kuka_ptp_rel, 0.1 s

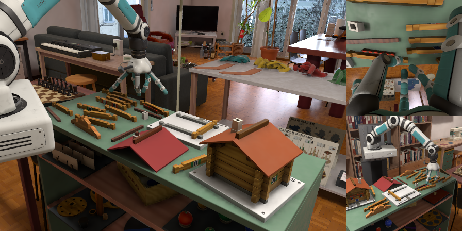R joints -36 52 74 2 51 -20, 597 402 69, 3 5 -100, 57 82 6, 22, tips 0 -19 147, 113 -37 129, 11 16 147, -11 16 147, -113 -36 129. Torso joints 722. Base. Camera 87 -694 470, 49 78 -39, 85 -52 3

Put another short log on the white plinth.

PTP_REL {A1 -1.99, A2 2.00, A3 -3.53, A4 -0.67, A5 1.59, A6 6.40}
GRIP(22.7)
